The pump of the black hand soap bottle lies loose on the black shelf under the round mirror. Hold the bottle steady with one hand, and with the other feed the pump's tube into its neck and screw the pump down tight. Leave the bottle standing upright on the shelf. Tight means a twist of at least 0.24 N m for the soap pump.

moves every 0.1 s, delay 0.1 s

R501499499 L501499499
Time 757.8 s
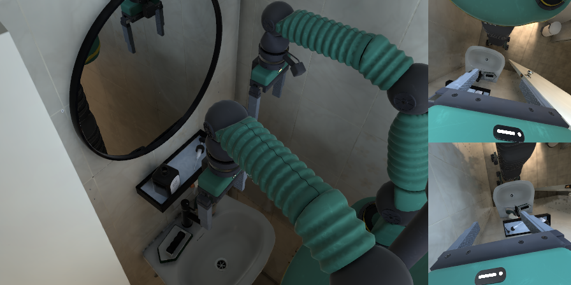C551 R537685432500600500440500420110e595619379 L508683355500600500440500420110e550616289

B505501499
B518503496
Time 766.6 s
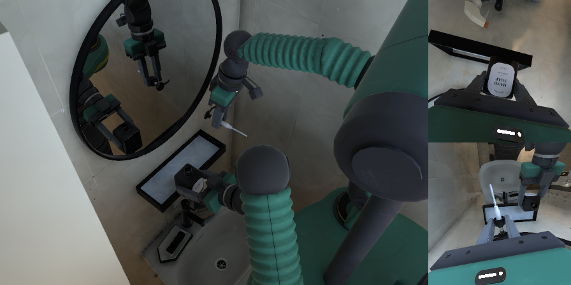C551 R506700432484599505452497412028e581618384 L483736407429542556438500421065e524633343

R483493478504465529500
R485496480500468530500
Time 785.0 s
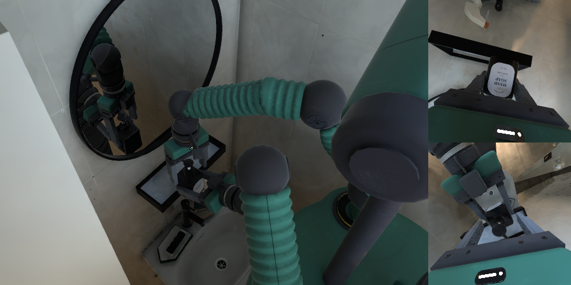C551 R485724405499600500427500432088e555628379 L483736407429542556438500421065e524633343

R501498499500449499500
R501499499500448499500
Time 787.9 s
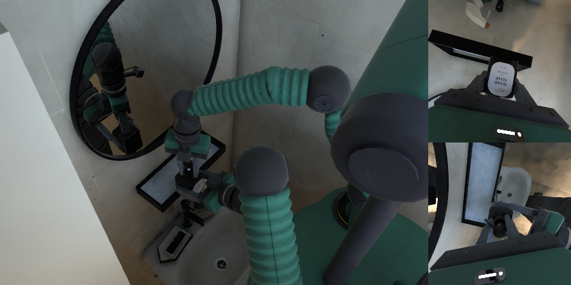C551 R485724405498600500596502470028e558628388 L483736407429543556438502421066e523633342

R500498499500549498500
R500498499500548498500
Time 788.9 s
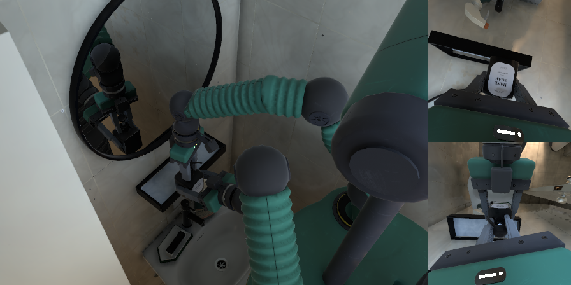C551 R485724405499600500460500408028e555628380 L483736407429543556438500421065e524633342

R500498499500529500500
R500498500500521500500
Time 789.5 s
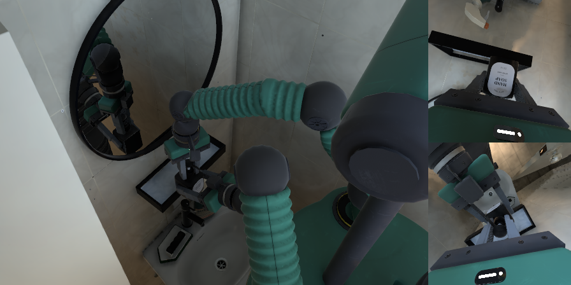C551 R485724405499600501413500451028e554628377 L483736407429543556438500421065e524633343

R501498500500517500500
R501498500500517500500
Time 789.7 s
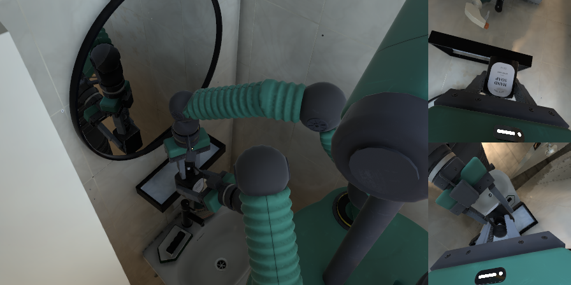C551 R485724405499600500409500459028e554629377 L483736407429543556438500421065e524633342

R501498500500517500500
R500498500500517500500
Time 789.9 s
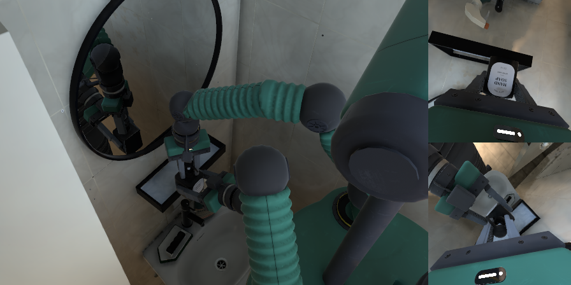C551 R485724405499600500405499470028e554628376 L483736407429543556438500422065e524633342

R500498500500514500500
R500498500500510500500
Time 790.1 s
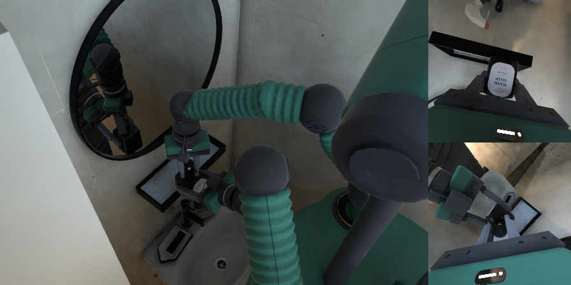C551 R485724405499600500401499484028e554629376 L483736407429543556438500422065e524633342

R501498500500507500500
R501498500500507500500
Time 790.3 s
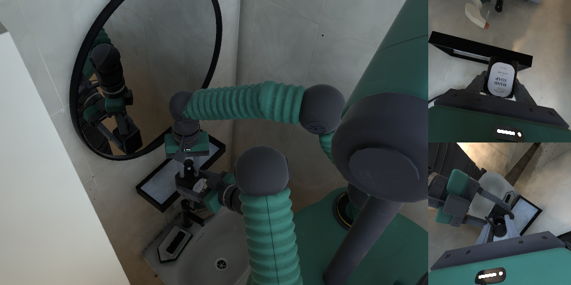C551 R485724405499600501401499490028e554629376 L483736407429543556438500422065e524633342

R501498500500507500500
R501498499500507500500
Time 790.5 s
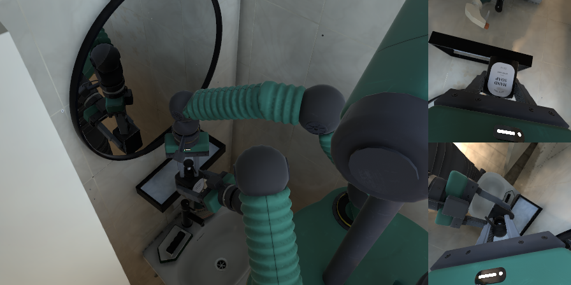C551 R485724405499600501400499494028e554629375 L483736407430543557437500422065e524633342

R501498499500500500500 L501498499500500500500
hold
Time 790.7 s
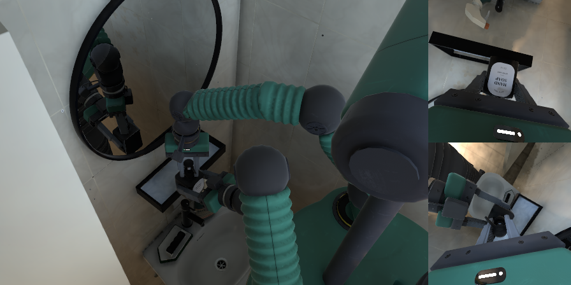C551 R485724405499600501400499497028e554629375 L483736407430543557437500422065e524633342

hold
hold
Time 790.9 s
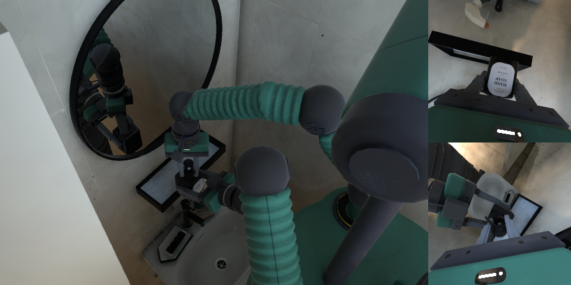C551 R485724405499600501400499497028e554629375 L483736407429543556438500422065e524633342

hold
R501498498500499500528
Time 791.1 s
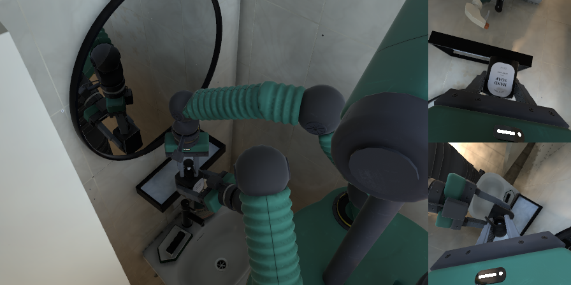C551 R485724405499600501400499497028e554629375 L483736407429543556438500422065e524633342

hold
hold
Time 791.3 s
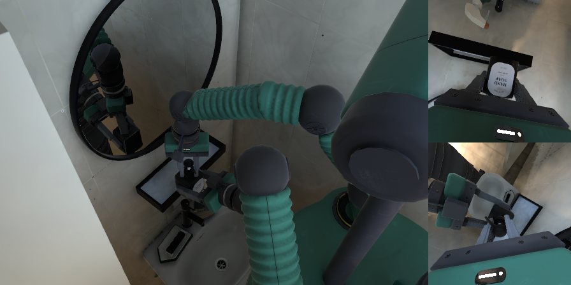C551 R485724405499600500400499497028e554629375 L483736407429543556438500422065e524633342

hold
hold
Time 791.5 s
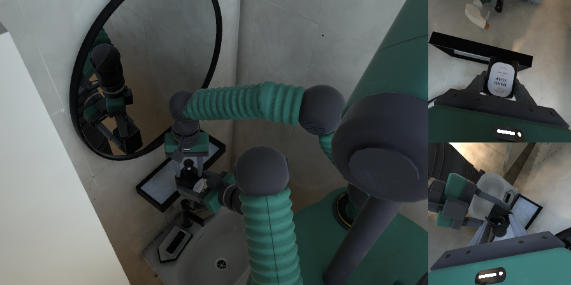C551 R485724405499600500400499497056e554629375 L483736407430543557437500422065e524633342

R502496499
R502490499
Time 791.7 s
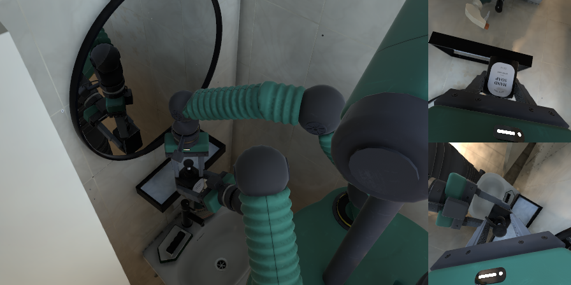C551 R485724405499600500400499496056e554629375 L483736407430543557437500422065e524633342

R502480499
R502469499
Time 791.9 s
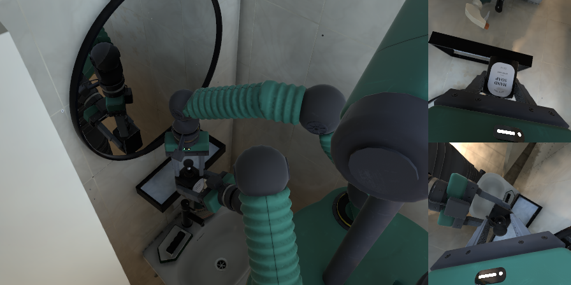C551 R485723405499600500400499496056e554628375 L483736407430543557437500422065e524633342

R507463502 L498498500
R516462505 L493498502500498500500
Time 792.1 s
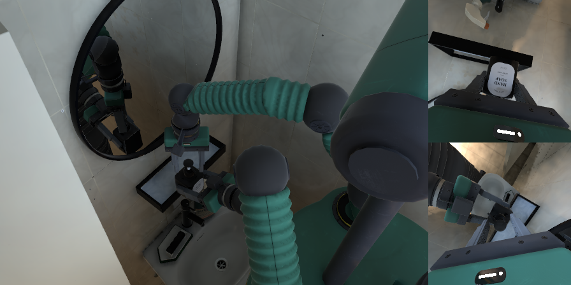C551 R485719405499600500400499496056e556627375 L483736407430543557437500422065e524633342

R527466510 L485497506500496500500
R537472514 L476497511500494501500
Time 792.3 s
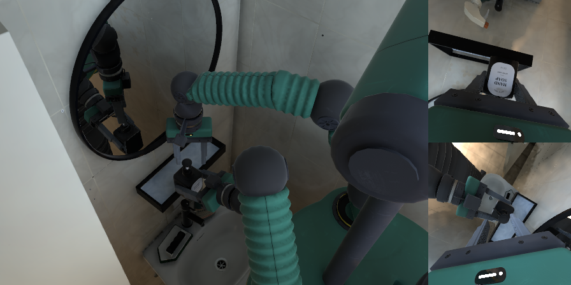C551 R487711406499600501400499496056e560625376 L482736407429543556438500422065e523633343

R540479516 L470498514500492501500
R537485515 L467498515501492500500
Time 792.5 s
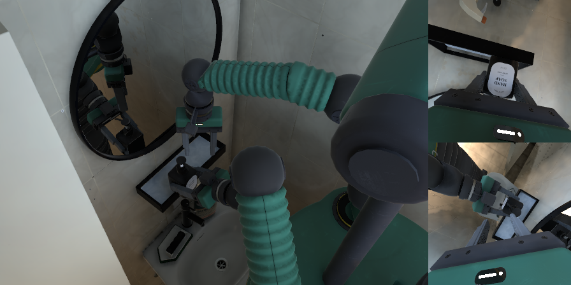C551 R495703409499600501400499496056e567622376 L476736410426543552442499419065e521634344

R527490511 L472501512501494500500
R516493505 L480505508500495500500
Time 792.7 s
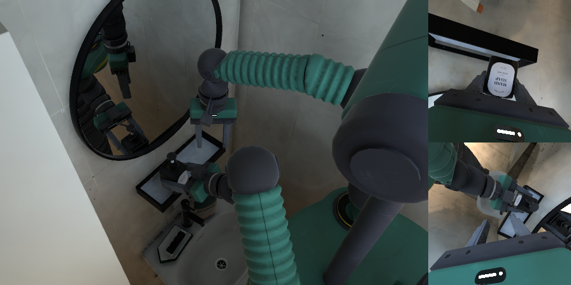C551 R503699413499600501400499496056e573619377 L469736414423543548447500415065e519637346

R507496500 L489511503500497500500
L496517499
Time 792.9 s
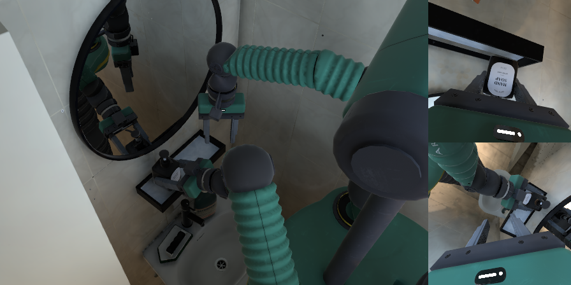C551 R507698415499600500400499496056e576618377 L464737416421543545450500413065e518639348

L499518498
L501515498
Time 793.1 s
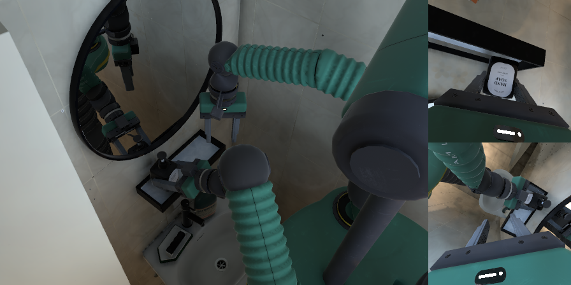C551 R508698415499600500400499496056e577618377 L463741416421543544451500413065e516642350

L501510498
L501505498
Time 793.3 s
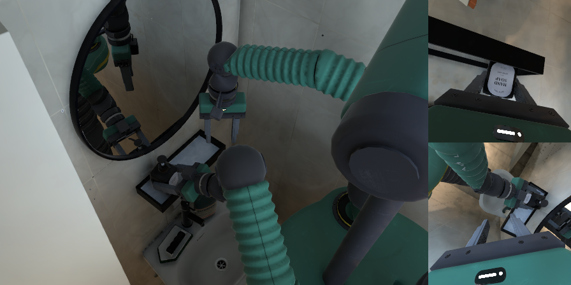C551 R507698415499600500400499496056e576618377 L463745416421543544451500413065e516645352

L501501498
hold
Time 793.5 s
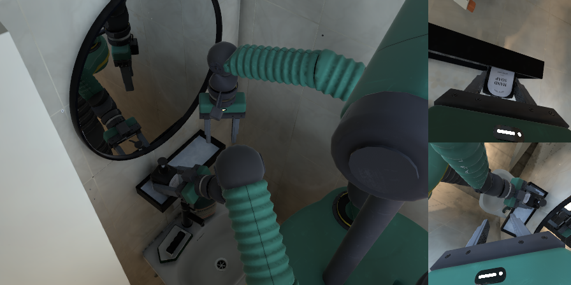C551 R507698415499600500400499496056e576618377 L463747416421543544451500413065e515646353

hold
hold
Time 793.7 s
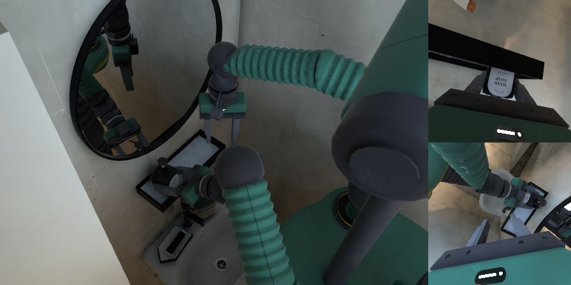C551 R507698415499600500400499496056e576618377 L463747416421543544451500413065e515646353

L501499499500500500527
hold
